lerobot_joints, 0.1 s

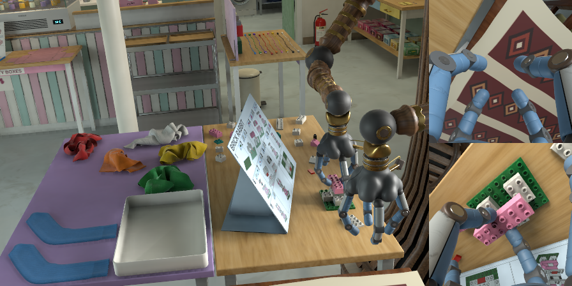R joints -12 42 -79 81 41 -92 85, 418 272 70, 0 -2 -100, 100 4 0, 26, tips 0 -21 178, 117 0 177, 0 24 178, -127 0 172. L joints 102 65 -100 97 63 -84 -10, 449 693 159, 0 0 -100, -99 15 0, 60, tips 0 40 179, 40 0 179, 0 -40 179, -40 0 179. Torso joints 530. Base. Camera 858 1739 909, -2 -91 -41, -99 6 -8
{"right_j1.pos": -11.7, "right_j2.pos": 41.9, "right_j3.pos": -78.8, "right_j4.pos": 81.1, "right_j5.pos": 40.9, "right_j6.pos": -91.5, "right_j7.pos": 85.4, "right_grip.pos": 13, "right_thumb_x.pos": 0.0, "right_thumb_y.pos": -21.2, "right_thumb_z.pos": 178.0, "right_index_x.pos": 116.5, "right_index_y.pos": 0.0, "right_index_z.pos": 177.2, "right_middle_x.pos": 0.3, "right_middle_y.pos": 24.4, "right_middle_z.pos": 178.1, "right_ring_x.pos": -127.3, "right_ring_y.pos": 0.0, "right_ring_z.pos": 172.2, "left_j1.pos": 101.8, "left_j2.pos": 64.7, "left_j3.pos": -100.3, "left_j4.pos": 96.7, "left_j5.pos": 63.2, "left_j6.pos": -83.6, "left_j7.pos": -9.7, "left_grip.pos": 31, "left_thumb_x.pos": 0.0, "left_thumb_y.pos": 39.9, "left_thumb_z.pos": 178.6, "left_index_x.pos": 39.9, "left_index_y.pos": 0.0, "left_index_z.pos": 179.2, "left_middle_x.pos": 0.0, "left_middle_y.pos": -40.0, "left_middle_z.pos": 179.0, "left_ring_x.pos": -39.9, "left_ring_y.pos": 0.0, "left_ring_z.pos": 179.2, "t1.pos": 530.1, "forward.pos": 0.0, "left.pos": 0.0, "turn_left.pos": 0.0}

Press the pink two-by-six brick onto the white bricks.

{"right_j1.pos": -13.7, "right_j2.pos": 42.0, "right_j3.pos": -77.6, "right_j4.pos": 78.6, "right_j5.pos": 40.7, "right_j6.pos": -89.4, "right_j7.pos": 86.2, "right_grip.pos": 6, "right_thumb_x.pos": 0.0, "right_thumb_y.pos": -10.4, "right_thumb_z.pos": 172.1, "right_index_x.pos": 116.7, "right_index_y.pos": 0.0, "right_index_z.pos": 176.5, "right_middle_x.pos": 0.1, "right_middle_y.pos": 7.8, "right_middle_z.pos": 169.2, "right_ring_x.pos": -129.2, "right_ring_y.pos": 0.0, "right_ring_z.pos": 171.3, "left_j1.pos": 101.8, "left_j2.pos": 64.7, "left_j3.pos": -100.3, "left_j4.pos": 96.8, "left_j5.pos": 63.2, "left_j6.pos": -83.6, "left_j7.pos": -9.7, "left_grip.pos": 31, "left_thumb_x.pos": 0.0, "left_thumb_y.pos": 39.9, "left_thumb_z.pos": 178.6, "left_index_x.pos": 40.2, "left_index_y.pos": 0.0, "left_index_z.pos": 179.3, "left_middle_x.pos": 0.0, "left_middle_y.pos": -40.2, "left_middle_z.pos": 179.3, "left_ring_x.pos": -40.2, "left_ring_y.pos": 0.0, "left_ring_z.pos": 179.3, "t1.pos": 530.2, "forward.pos": 0.0, "left.pos": 0.0, "turn_left.pos": 0.0}
